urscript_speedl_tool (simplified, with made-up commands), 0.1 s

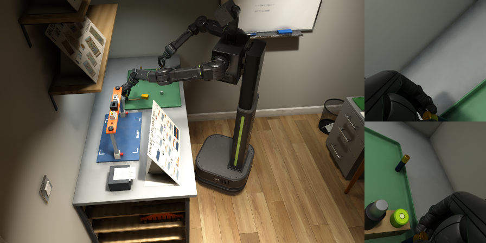R -182 1327 2027, 0 100 1, -78 0 63, 6, tips 13 31 104, 19 49 105, 4 49 105, -8 34 48, -18 34 43. L -417 1326 1664, 0 100 0, 99 0 11, 6, tips 13 -29 104, 20 -46 105, 6 -49 106, -8 -34 48, -18 -34 43. Base. Camera 1386, -1 69 72, 100 2 0

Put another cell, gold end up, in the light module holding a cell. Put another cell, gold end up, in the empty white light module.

right: speedl(in_tool([-0.012, -0.085, -0.150, 0.00, 0.00, -0.13]), a=5)
right: rq_move(255)
right: set_thumb([0.000, 0.000, 0.000])
right: set_index([0.000, 0.000, 0.000])
right: set_middle([0.000, 0.000, 0.000])
right: set_ring([0.000, 0.000, 0.000])
right: set_little([0.000, 0.000, 0.000])
left: speedl(in_tool([0.022, 0.037, -0.154, 0.00, 0.00, 0.23]), a=5)
left: rq_move(255)
left: set_thumb([0.000, 0.000, 0.000])
left: set_index([0.000, 0.000, 0.000])
left: set_middle([0.000, 0.000, 0.000])
left: set_ring([0.000, 0.000, 0.000])
left: set_little([0.000, 0.000, 0.000])
set_base([0.000, 0.000, 0.00])
